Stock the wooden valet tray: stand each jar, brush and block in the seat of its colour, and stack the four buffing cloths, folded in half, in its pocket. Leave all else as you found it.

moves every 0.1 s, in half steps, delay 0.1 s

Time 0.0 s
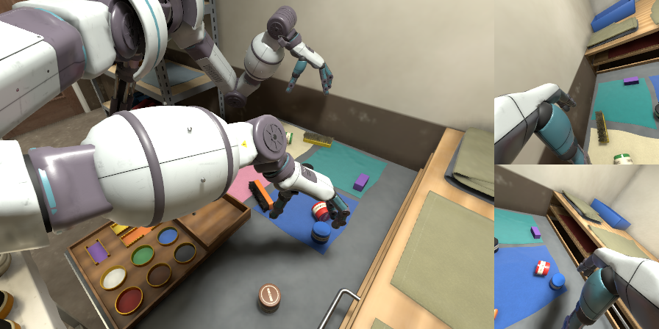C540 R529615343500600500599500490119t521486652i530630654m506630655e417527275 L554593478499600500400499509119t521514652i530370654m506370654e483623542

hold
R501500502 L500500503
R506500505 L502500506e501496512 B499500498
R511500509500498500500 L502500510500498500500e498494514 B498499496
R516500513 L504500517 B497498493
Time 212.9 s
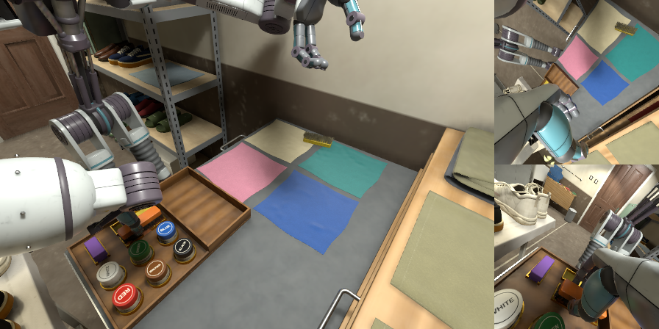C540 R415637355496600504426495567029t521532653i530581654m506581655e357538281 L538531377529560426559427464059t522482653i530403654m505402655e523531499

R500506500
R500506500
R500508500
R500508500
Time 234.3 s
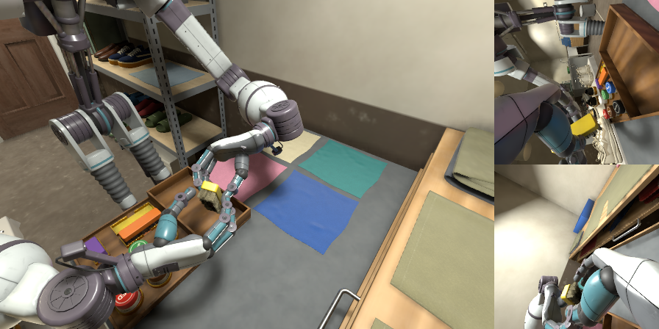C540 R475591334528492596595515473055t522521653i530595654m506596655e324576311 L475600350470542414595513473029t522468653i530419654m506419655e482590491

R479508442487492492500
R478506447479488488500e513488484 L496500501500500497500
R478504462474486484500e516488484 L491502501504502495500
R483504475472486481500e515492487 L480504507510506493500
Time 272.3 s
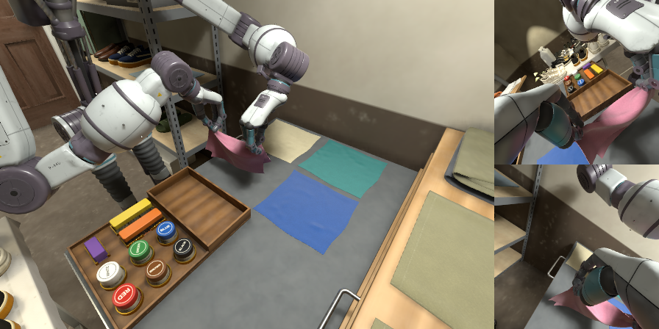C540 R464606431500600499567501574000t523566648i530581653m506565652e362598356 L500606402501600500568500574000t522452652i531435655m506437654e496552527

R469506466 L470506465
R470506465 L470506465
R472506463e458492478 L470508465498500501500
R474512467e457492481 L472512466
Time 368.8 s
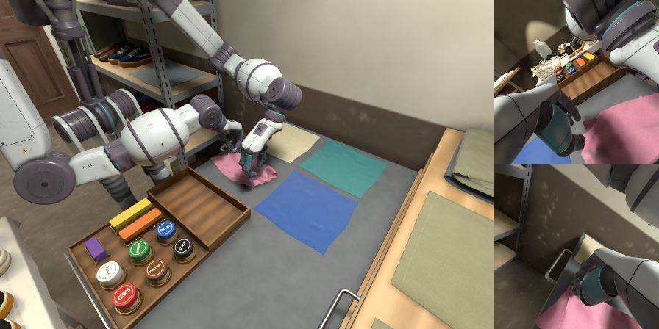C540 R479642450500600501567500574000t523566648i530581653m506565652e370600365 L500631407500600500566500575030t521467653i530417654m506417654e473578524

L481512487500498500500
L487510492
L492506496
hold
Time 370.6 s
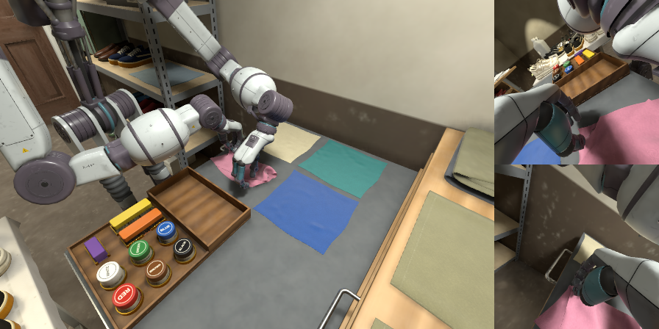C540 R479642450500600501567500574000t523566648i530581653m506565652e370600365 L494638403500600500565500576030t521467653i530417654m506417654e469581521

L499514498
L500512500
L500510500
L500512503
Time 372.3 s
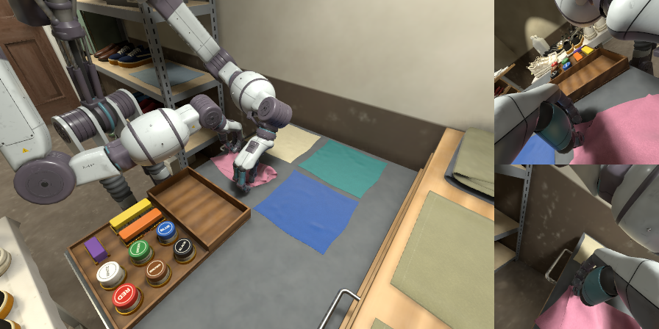C540 R479642450500600501567500574000t523566648i530581653m506565652e370600365 L494643403500600500564500577016t521461653i530423654m506425655e468582521

Lt500497500i500504500m500505500
Lt500496500i500504500m500505500
Lt500496500i500504500m500505500
Lt500496500i500505500m500505500
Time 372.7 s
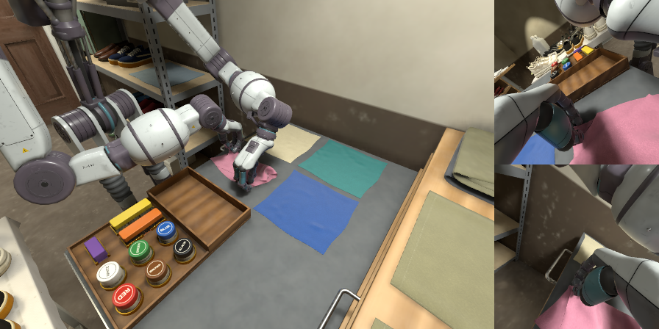C540 R479642450500600501567500574000t523566648i530581653m506565652e370600365 L494643403500600500564500577007t522457653i530428654m506431655e468582521

Lt500496500i500505500m500505500
Lt500496500i500505500m500506500
Lt500496500i500505500
Lt500495500i500505500
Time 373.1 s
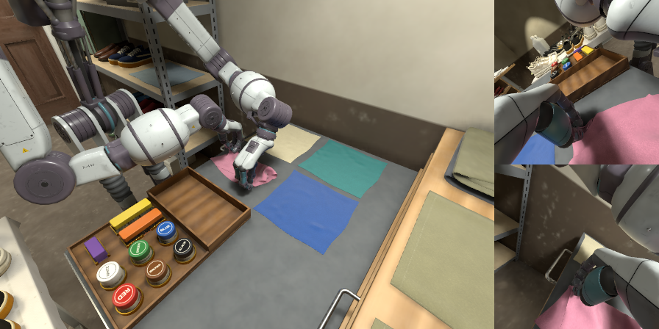C540 R479642450500600501567500574000t523566648i530581653m506565652e370600365 L494643403500600500564500577000t522453653i530433655m506438655e468582521

Lt500495500i500506499
Lt500493500i500506499
Lt500495499i500505499
Lt501488496i499510497m500503498
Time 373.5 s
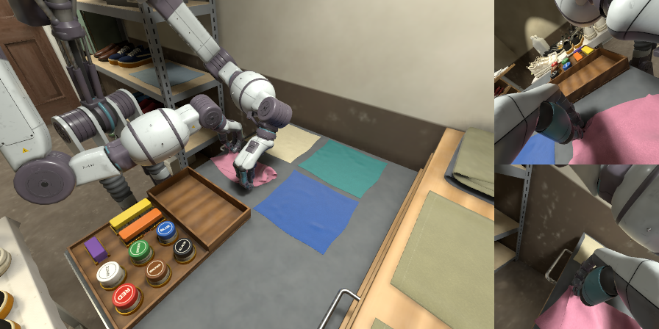C540 R479642450500600501567500574000t523566648i530581653m506565652e370600365 L494643403500600500564500577000t521452655i530434656m506439655e468582521

Lt502480493i499515494m500505497
Lt503476491i499517493m501506496
Lm501505497
hold
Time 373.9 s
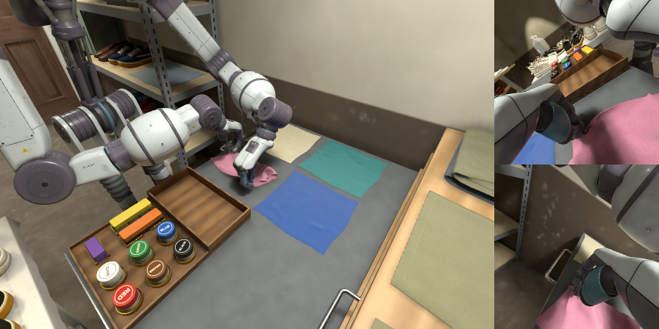C540 R479642450500600501567500574000t523566648i530581653m506565652e370600365 L494643403500600500564500577000t518450654i531442653m506441654e468582521

hold
Li497511495
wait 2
L501500494
L501498492
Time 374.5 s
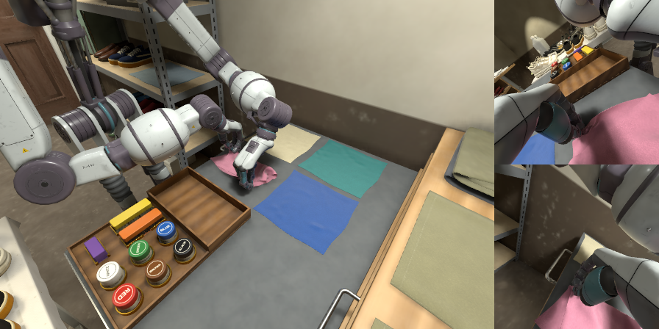C540 R479642450500600501567500574000t523566648i530581653m506565652e370600365 L494643403500600500564500577000t518448653i531440654m506439654e468582521

L502496489
L503496490
L502498489
L502498489
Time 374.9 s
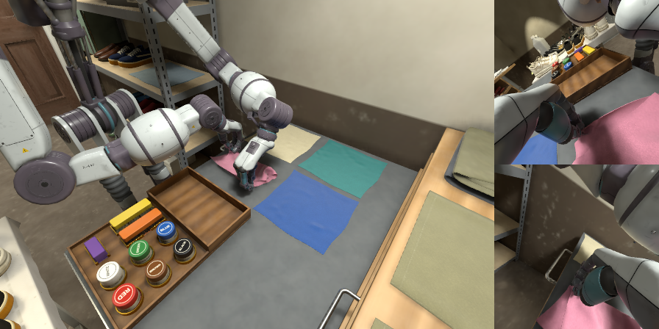C540 R479642450500600501567500574000t523566648i530581653m506565652e370600365 L494643401500600500564500577000t518448653i531440654m506439654e469582519

L502498489
L505496489
L503498490
L503498490
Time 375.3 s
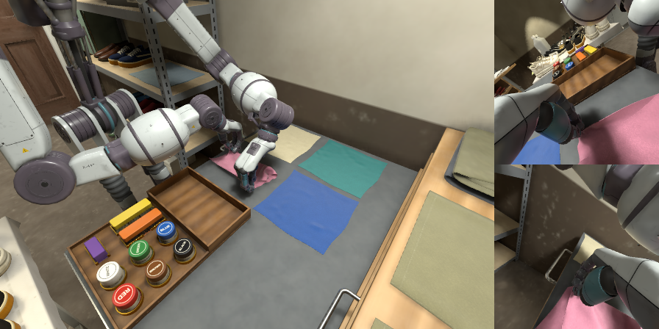C540 R479642450500600501567500574000t523566648i530581653m506565652e370600365 L495642399500600500564500577000t518448653i531440654m506439654e469582517

L502498489
L502496489
L502498489
L503498490
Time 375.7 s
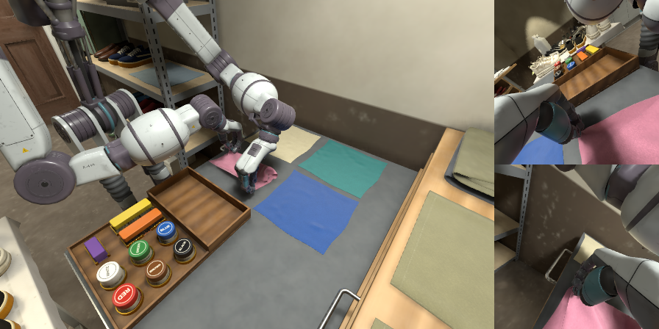C540 R479642450500600501567500574000t523566648i530581653m506565652e370600365 L495642397500600500564500577000t518448653i531440654m506439654e470583515

L504498488
L502496489
L502498489
L501498492
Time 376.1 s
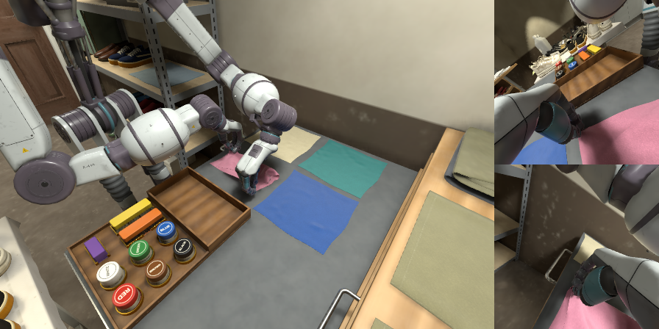C540 R479642450500600500567500574000t523566648i530581653m506565652e370600365 L496641394500600500564500577000t518448653i531440654m506439654e471583513

hold
L502500499
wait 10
Lt505480493i498511495m500506497
Lt505492496i499500499m500497499
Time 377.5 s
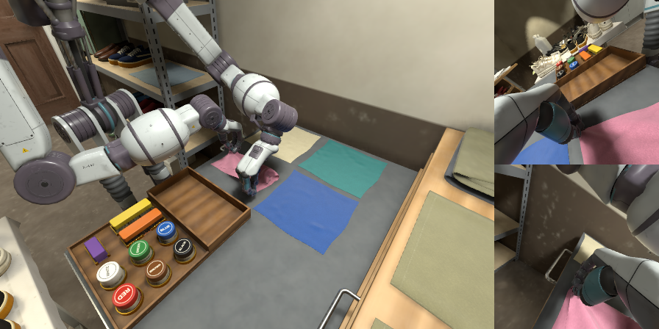C540 R479642450500600501567500574000t523566648i530581653m506565652e370600365 L496641393500600500564500577000t518448653i531440654m506439654e471583512

Lt504512500i500482502m500482501
Lt504526501i501470501m499473501
Lt505528502i500473501m500477502
Lt501522500i500483498m500486499
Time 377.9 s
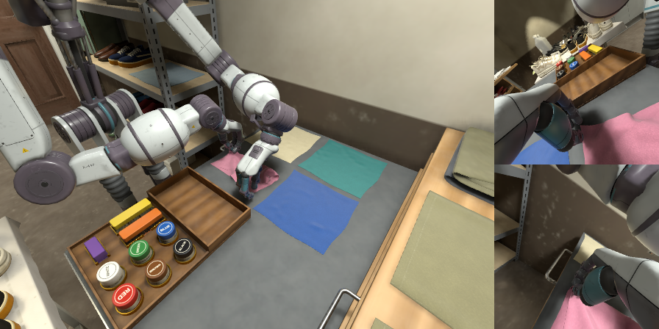C540 R479642450500600501567500574000t523566648i530581653m506565652e370600365 L496641393500600500564500577026t521464654i530418656m505418655e471583512

Lt500510499i499492499m501491499
Lt499503499
Li500498500m500496500
hold
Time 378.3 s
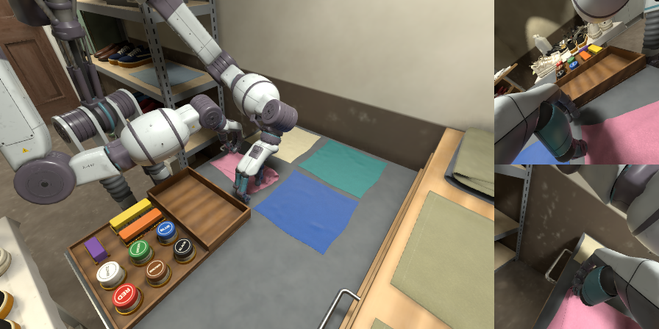C540 R479642450500600501567500574000t523566648i530581653m506565652e370600365 L496641393500600500564500577052t521478653i529406654m506406654e471583512

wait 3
L500496500500502500500
L501490502
L503482505
L506474508500502500500
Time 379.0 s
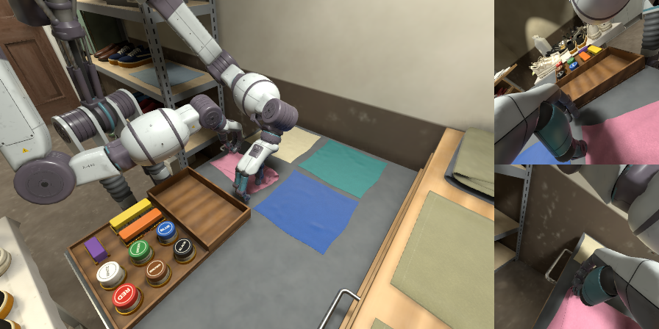C540 R479642450500600501567500574000t523566648i530581653m506565652e370600365 L497640394500600500565500576052t521478653i530406654m506406654e471582512

L509470516502504499500
L512470524502506499500
L512476531503506498500
L514480534503506498500
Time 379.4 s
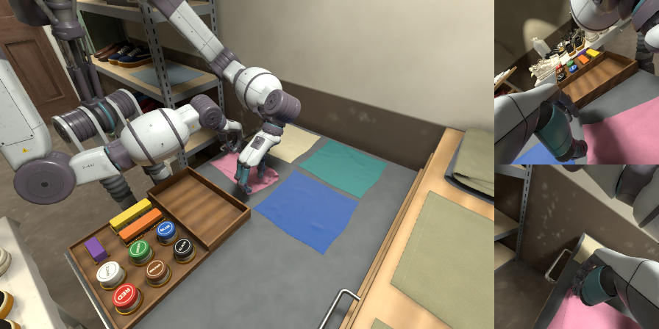C540 R479642450500600501567500574000t523566648i530581653m506565652e370600365 L498634397501600500567499574052t521478653i530406654m506406654e474580514

L515486536505506497500
L516488537505508497500
L516492537503508498500
L517496539503506498500
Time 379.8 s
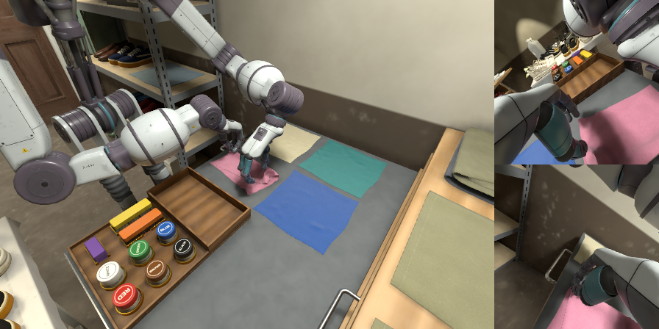C540 R479642450500600501567500574000t523566648i530581653m506565652e370600365 L502631405504600503571495571052t521478653i530406654m506406654e476577519

L516504540503506498500
L516506540503506498500
L515508539503506498500
L515508539505504497500
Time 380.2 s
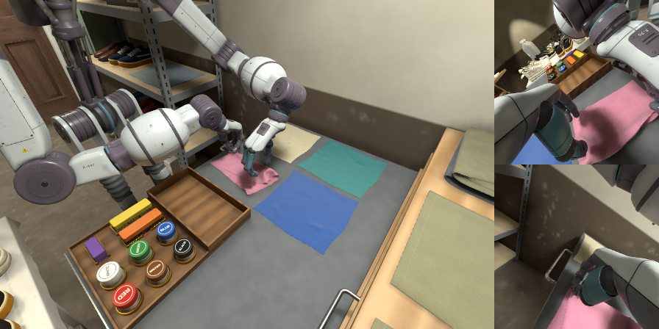C540 R479642450500600501567500574000t523566648i530581653m506565652e370600365 L505632413506600505573493567052t521478653i530406654m506406654e477574524

L514508534503504498500
L512506531503504498500
L510504522
L505502514
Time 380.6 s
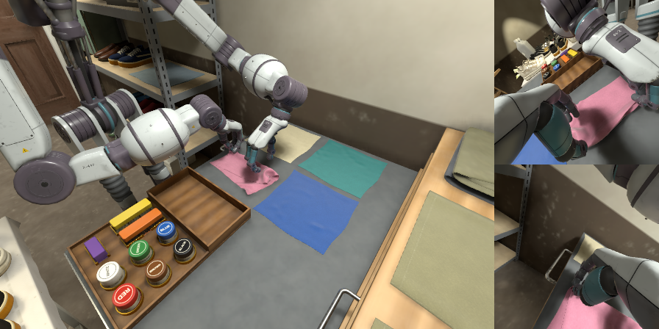C540 R479642450500600501567500574000t523566648i530581653m506565652e370600365 L508633419508600506575490565052t521478653i530406654m506406654e477572528

hold
hold
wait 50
L500502500
L500506500
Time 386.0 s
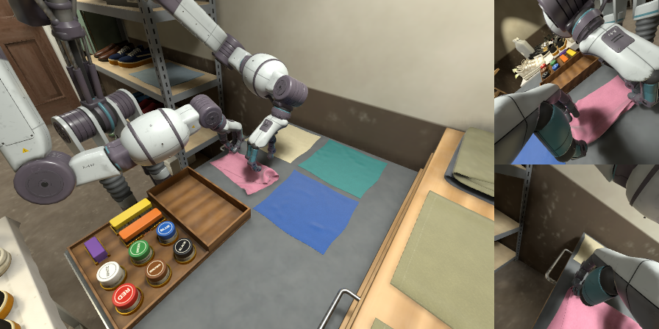C540 R479642450500600501567500574000t523566648i530581653m506565652e370600365 L508633421508599507575490565052t521478653i530406654m506406654e477571529

L500510500
L500512500
L500512500
L500512500
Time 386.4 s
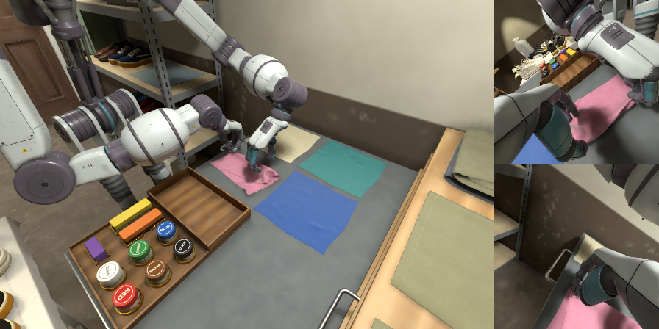C540 R479642450500600501567500574000t523566648i530581653m506565652e370600365 L508635421508599507575490565052t521478653i530406654m506406654e477572529

L500512500
L500512500
L498512501
L498512501
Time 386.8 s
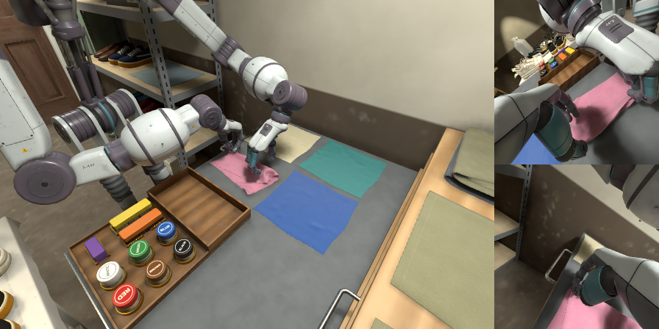C540 R479642450500600501567500574000t523566648i530581653m506565652e370600365 L508638421508599507575490565052t521478653i530406654m506406654e477572528

L500514500
L500514500
L500512500
L500512500
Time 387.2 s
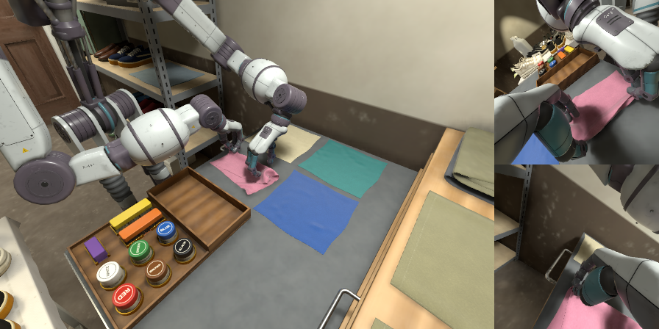C540 R479642450500600501567500574000t523566648i530581653m506565652e370600365 L508640421507599507575490565052t521478653i530406654m506406654e476573528

L500512500
L498514501
L498512501
L498510501
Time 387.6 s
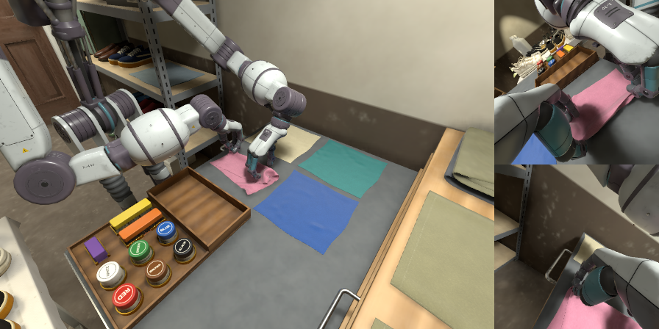C540 R479642450500600501567500574000t523566648i530581653m506565652e370600365 L508643421507599507575490565052t521478653i530406654m506406654e476574528

hold
hold
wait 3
L501502502
L501504502
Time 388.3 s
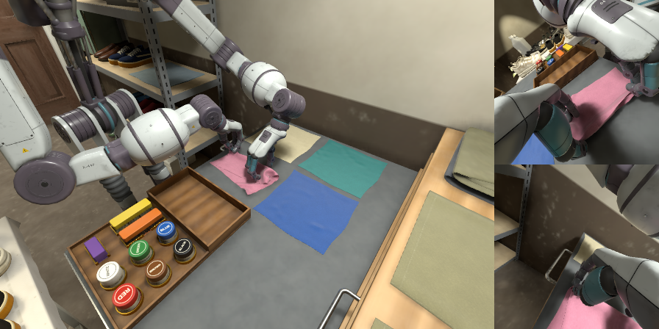C540 R479642450500600501567500574000t523566648i530581653m506565652e370600365 L508644421508599507575490565052t521478653i530406654m506406654e475574528

hold
L499504498
L498504497
L494504495
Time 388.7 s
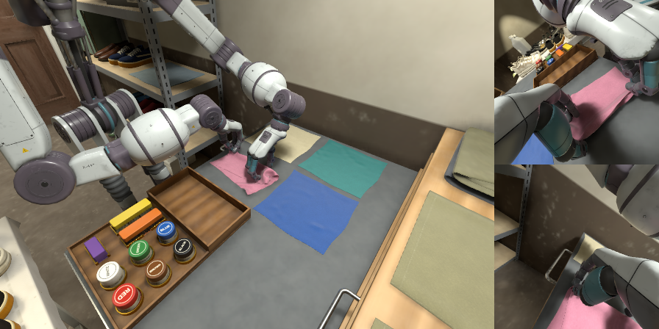C540 R479642450500600501567500574000t523566648i530581653m506565652e370600365 L508644421507600507575490565052t521478653i530406654m506406654e475574528

L489504491502502499500
L482504488i500498501
L481504487
L478504486
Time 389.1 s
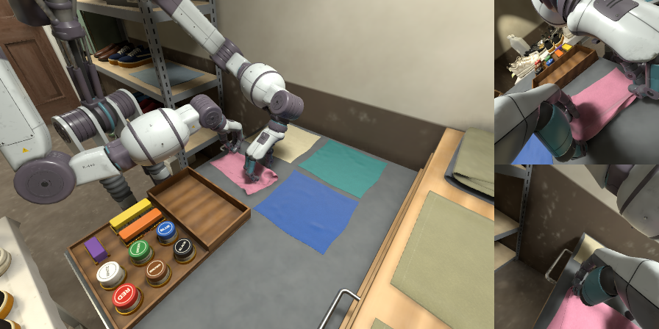C540 R479642450500600501567500574000t523566648i530581653m506565652e370600365 L506644419508599507576489564050t521478653i530409654m506406654e475575527

L480504485500502500500i500494501m500499501
L480504485
L481504487i500492501
L481504487m500498501
